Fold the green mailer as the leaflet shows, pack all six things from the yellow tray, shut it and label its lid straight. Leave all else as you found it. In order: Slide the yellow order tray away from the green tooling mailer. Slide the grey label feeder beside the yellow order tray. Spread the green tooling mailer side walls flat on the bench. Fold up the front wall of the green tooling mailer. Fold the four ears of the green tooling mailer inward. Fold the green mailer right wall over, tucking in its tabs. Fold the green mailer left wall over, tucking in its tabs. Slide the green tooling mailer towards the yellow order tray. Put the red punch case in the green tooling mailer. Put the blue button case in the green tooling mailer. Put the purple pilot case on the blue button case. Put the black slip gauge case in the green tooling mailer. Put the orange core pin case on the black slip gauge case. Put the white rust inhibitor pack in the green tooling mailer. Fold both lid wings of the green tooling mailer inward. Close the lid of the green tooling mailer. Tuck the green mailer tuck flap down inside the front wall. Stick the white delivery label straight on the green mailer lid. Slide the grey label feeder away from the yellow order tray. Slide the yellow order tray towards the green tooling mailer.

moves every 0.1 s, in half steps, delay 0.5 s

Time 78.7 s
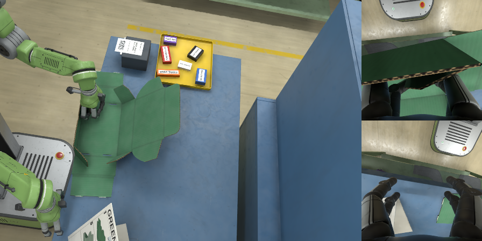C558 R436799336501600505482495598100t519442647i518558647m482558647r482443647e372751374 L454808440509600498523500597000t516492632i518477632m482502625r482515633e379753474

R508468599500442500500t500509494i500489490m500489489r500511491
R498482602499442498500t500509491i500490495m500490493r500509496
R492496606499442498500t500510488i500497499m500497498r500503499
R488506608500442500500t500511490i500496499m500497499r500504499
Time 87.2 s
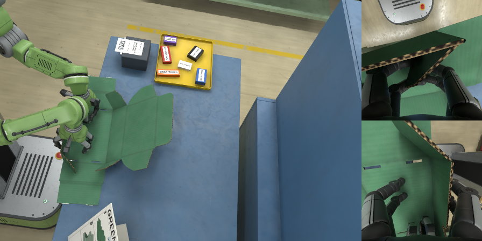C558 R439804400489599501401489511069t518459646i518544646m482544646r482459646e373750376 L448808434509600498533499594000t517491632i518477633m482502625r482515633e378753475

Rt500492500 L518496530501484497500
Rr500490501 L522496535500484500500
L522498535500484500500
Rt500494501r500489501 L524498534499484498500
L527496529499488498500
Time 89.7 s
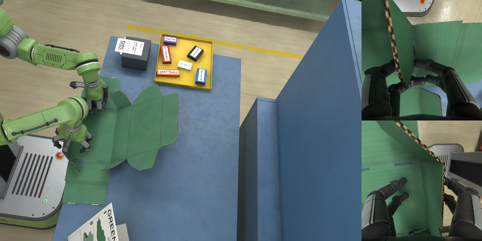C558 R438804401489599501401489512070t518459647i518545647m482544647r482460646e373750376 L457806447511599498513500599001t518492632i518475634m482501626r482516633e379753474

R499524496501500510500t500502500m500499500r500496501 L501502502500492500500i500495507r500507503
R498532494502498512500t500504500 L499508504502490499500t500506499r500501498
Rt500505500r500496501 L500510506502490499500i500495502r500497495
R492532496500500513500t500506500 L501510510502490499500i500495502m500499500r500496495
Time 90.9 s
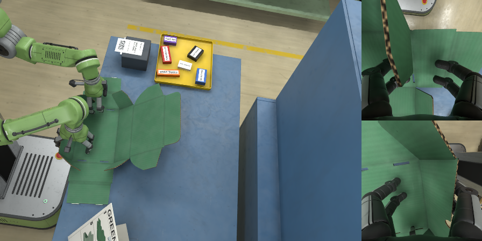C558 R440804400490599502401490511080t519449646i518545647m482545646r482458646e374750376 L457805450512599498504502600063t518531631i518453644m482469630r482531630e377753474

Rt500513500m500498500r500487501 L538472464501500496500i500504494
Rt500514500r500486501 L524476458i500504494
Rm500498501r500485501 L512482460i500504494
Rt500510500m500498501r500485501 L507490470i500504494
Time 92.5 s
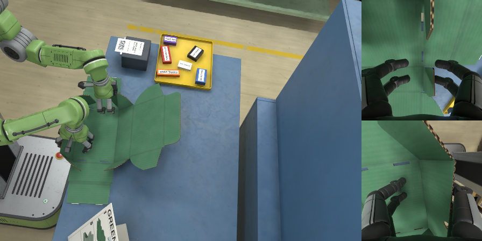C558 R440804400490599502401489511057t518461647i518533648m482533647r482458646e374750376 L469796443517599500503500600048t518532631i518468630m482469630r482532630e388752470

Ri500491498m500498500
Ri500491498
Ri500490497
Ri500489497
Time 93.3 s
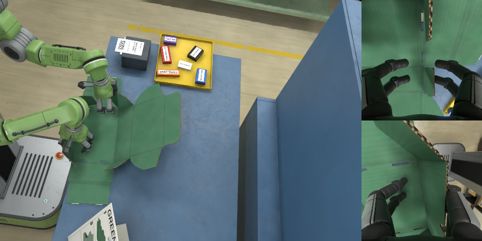C558 R440804400489599502401489511035t518463647i518514647m482527647r482456646e374750376 L468796443517598500503500600048t518532631i518468630m482469630r482532630e388752470

L504502499500500500500m500514497r500486496
Lm500514496r500484493
Lm500513496r500485492
Lm500512496r500486492
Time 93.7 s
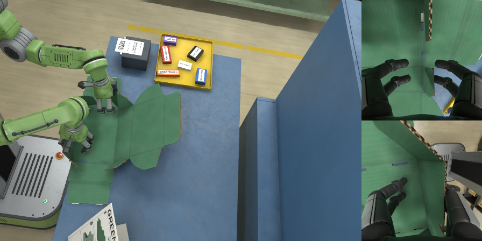C558 R439804400489599502401489511034t518463647i518513647m482526647r482456646e374750376 L468796443517598500503500600048t518532631i518468630m482472633r482529633e388752470

Lm500512496r500488495
Lm500512495
Lm500512494
hold
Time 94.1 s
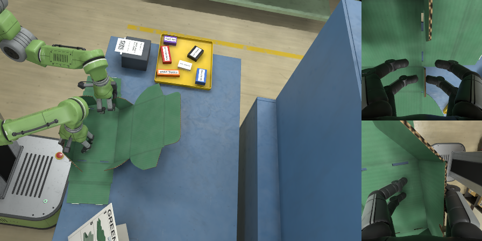C558 R439804400489599502401489511034t518463647i518513647m482526647r482456646e374750376 L468796443517598500503500600047t518531631i518468630m482487631r482513629e388752470

Lr500490495
hold
L500506500
R495528497499500517500 L491508505501500502500
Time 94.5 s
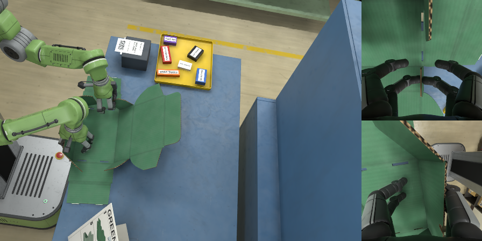C558 R439804401489599502401489511034t518463647i518513647m482526647r482456646e374750376 L469796443518598500503500600047t518531631i518468630m482493630r482508627e388752470

R497528497499500522500 L482514508502500506500
R499526496499500523500 L473524507501504508500
R501526496498500526500 L467532503501508510500
R501524496499500528500 L467538496503510509500
R499524496499500528500 L474538492503510509500
R499524496498498524500i500499498 L484532491501508508500
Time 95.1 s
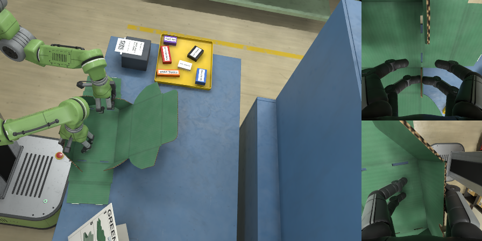C558 R440804400488599502401487511033t518463647i518513647m482526647r482456646e374750376 L467796444517598500503500600047t518531631i518468630m482493630r482508627e387752471

R497526497498498520500i500498497 L491524492500506506500
R495526497
R493526498496500514500i500492495
Ri500487494
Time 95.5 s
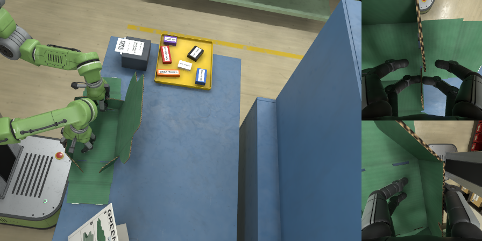C558 R440803400479598503403478511032t518465646i518514648m482526647r482457645e380748378 L460802444512599500508499600047t518531631i518468630m482493631r482508627e383752472

Ri500483493
Lt500498507i500507504
Lt500484505
Lt500485506i500511500
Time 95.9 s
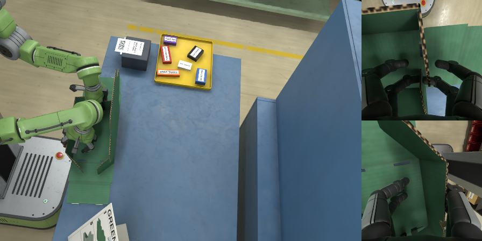C558 R441803400474597504404474511035t518467646i518518647m482526647r482459645e384747378 L458805443509600500511499599047t518531631i518468630m482492632r482509627e382753472

Lt500476495i500514497
Lt500473489i500514496
Lt500474487i500512497
Lt500477487i500512497
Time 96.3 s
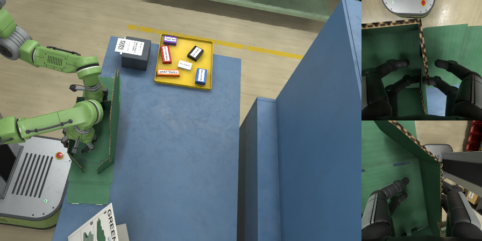C558 R441803400474596503404474511032t518467646i518515646m482526647r482459645e384747378 L458805443509600500511499599043t518530635i518471633m482492632r482509627e382753472

Lt500477481i500513495
Lt500477481
Lt501478480i500517492
hold
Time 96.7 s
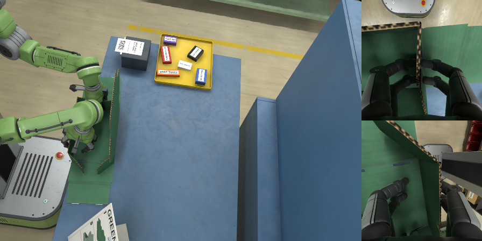C558 R441803400474596503404474511032t518467646i518515646m482526647r482459645e384747378 L458805443509600500511499599000t518500631i518485631m482492632r482509627e382753472

hold
hold
hold
R492520494498492511500i500499500r500492502 L501502497499502498500
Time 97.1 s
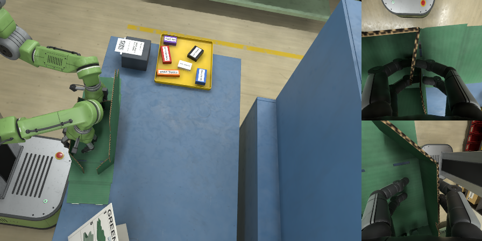C558 R441803400474596503404474511031t518467646i518514646m482526647r482459645e384747378 L458805443509600500511499599000t518492632i518479633m482492632r482509627e382753472

R489514493498486507500i500499500r500500501 L502502499499504496500
R480510490499484498500i500501500 L501502502501506496500
R467506490498486488500 L501502502502508493500
R453510491497492480500i500500499 L499502503501510491500
R444510498498498475500t500499500i500501500m500501500r500500501 L497502503499512492500
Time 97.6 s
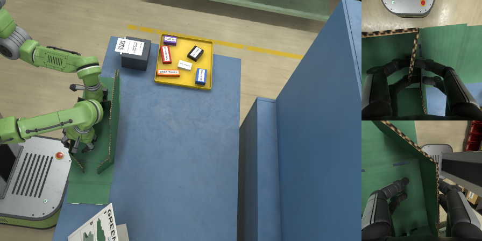C558 R441803400474596503404474511031t518467646i518514646m482526647r482459645e384747378 L458805444509600500512499599000t518491632i518477634m482492632r482509627e382753472

R446508503498504482500t500497500i500506501m500504500r500499501 L493504504501512496500
R454506509498510488500r500499501 L491504503501512497500
R462506513499512492500r500499501 L492506501500514500500
R465506514500512494500i500504500m500502500 L494506500500514500500
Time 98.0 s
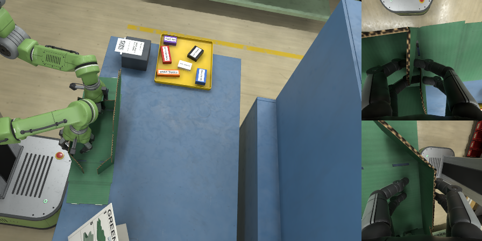C558 R438803399479598501402479502032t518466646i518514646m482526647r482458645e377747377 L458805444514599499516498599000t519490631i518477634m482493631r482509628e379753474

R472504511499510496500 L494506500500510500500
R485502505499506498500i500502500r500501501 L492506503500506500500
R511494494 L494506502502504499500
R537486483
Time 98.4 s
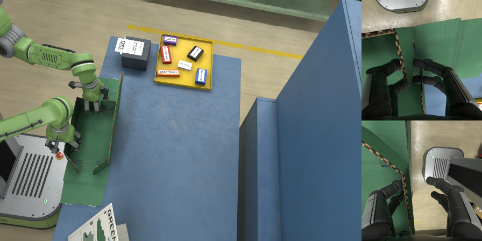C558 R428804399494600500400494505038t518464646i518518646m482529647r482457646e361750371 L458804445518598498524498597000t519489631i518476633m482493631r482509628e376753475

R556478473t500498500i500505501m500503500
R560476459t500496500i500513501m500508500r500499499
R539480434t500494500i500516500m500510500
R514488411i500514499
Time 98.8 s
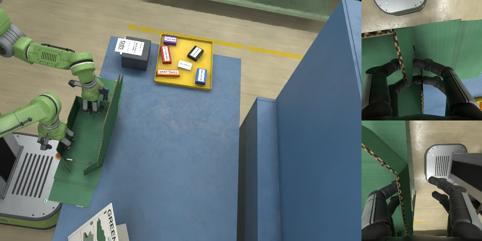C558 R423805401498600500401498512043t518463646i518522647m482531647r482456647e356749368 L457804444517598496530498595000t519489631i518476633m482494630r482509628e375753475

R496494396i500509499m500505500
R494498394i500504500
R516500410i500501500
R543500433t500499500i500501500m500501499
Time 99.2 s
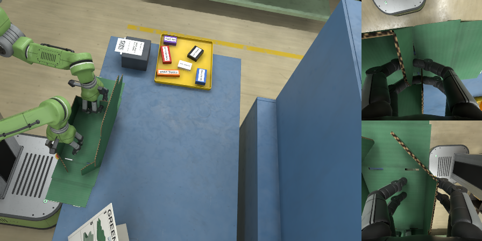C558 R433801395497600501401497512051t518462646i518528648m482534647r482457647e362749372 L457805445517598497531498595000t519489631i518476633m482494630r482509628e375753475

R555500458
R552500478
R531500492m500501500
R510498499 L498504501
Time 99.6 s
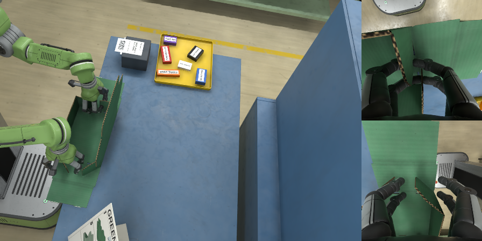C558 R435799375498600501401497512069t518457646i518542647m482542647r482456646e361748375 L457805444517598497531498595000t519489631i518476633m482494630r482509628e375753475

hold
Rr500499500
hold
hold
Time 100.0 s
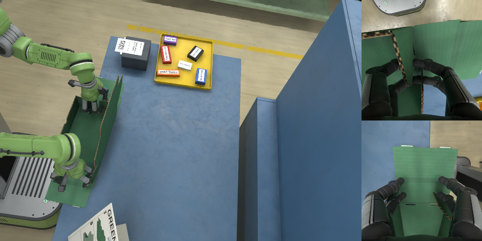C558 R446799365497600501401497512070t518457646i518543647m482543646r482456646e372748374 L457805445517598497531498595000t519489631i518476633m482494630r482509628e375753475

R499502503
hold
hold
hold
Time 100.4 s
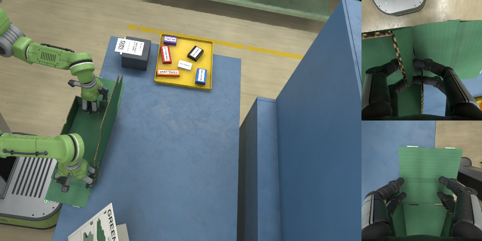C558 R447799365498600500401497512070t518457646i518543647m482543646r482456646e373748374 L457805444517598497531498595000t519489631i518476633m482494630r482509628e375753475

R489504479500506500500t500494500i500505500m500505500r500494500
R478508461500510500500t500489500i500512500m500511500r500487500
R482508464500508500500t500484500i500516500m500516500r500483500
R491502480t500484500i500518500m500518500r500483500
R497500491t500484500i500518499m500518500r500484500
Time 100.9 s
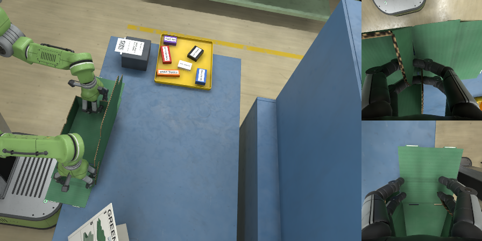C558 R447799365498600500401498512070t518457646i518543647m482543646r482456646e373748374 L457805444517598497531498595000t519489631i518476633m482494630r482509628e375753475

R499500498t500488501i500515500m500515500r500487500
R504500511i500509500
R506500523t500496500i500503500
R508500535t500498499
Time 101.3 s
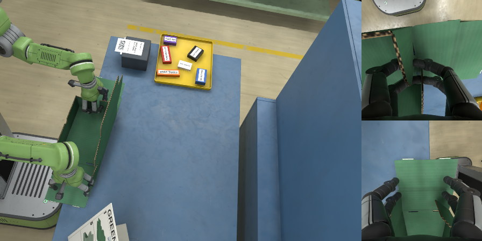C558 R444801358498600501401498517098t518443647i518556647m482556647r482442647e371748375 L457805444517598497531498595000t519489631i518476633m482494630r482509628e375753475

R508498542
R504498530
hold
hold
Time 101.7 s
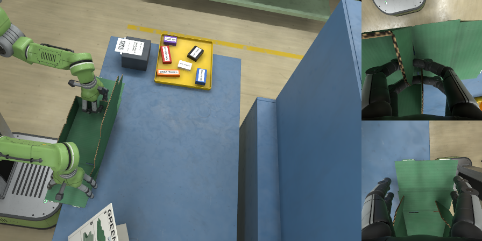C558 R445801359497600500401497517126t518428648i518574647m482574647r482426647e371748374 L457805444517598497531498595000t519489631i518476633m482494630r482509628e375753475

hold
R497498505499502498500t500506500i500495500m500494500r500506500
R497494509t500512500i500489500m500488500r500512500
R496492512t500512500i500489499
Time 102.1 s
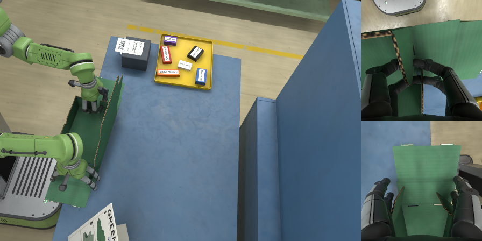C558 R446801366497600500401498517126t518426647i518574647m482574647r482426647e372749375 L457805444517598497531498595000t519489631i518476633m482494630r482509628e375753475

R494492515501500497500t500509500i500490499m500490499r500510499
R494492515t500506500i500490500m500490500r500510500
R495492516501502497500t500504500i500488500m500489500r500511500
R498492520t500505500i500488500m500489500r500512500
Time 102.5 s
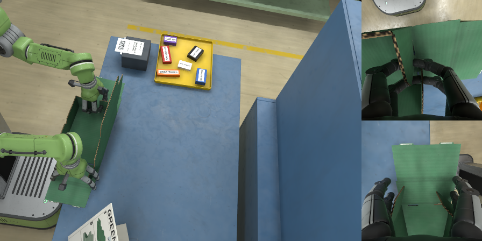C558 R445801366498600500402498517124t518430647i518570647m482570647r482430647e371749375 L457805444517598497531498595000t519489631i518476633m482494630r482509628e375753475

R499494523499500498500t500506500i500489498m500489499r500499500
R503496528t500508500i500494499m500490496r500495500
R505496532499500498500t500508500i500494497m500502500
R508496535500500494500t500508498i500497497m500506501
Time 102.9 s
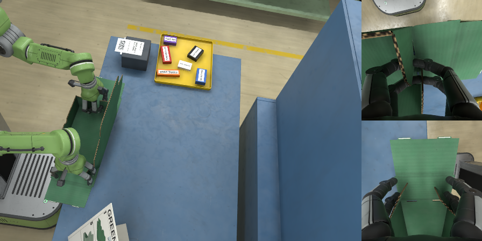C558 R445799369499600500402499518098t518443647i518556647m482556647r482443647e369749375 L457805444517598497531498595000t519489631i518476633m482494630r482508628e375753475

R508496535499500492500t500503499i500495500m500493499r500505501
R505498526500500494500t500511499i500479496m500472492r500525499
R502498512t500526496i500462487m500455483r500548491
Rt500537490i500455477m500454477r500558481
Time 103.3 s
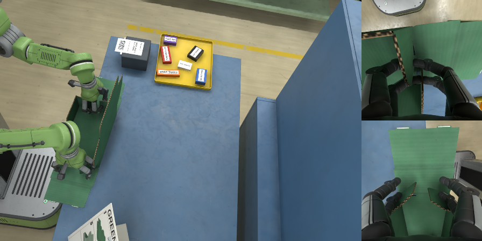C558 R445798374501600500402501518078t518451647i518544645m482543645r482445647e369749375 L457805444517598497531498595000t519489631i518476633m482494630r482509628e375753475

Rt500525492i500475487m500476489r500537486
Rt500481499i500530503m500534503r500475493
Rt500470504i500543516m500550512r500459502
Rt500475503m500553509r500454502
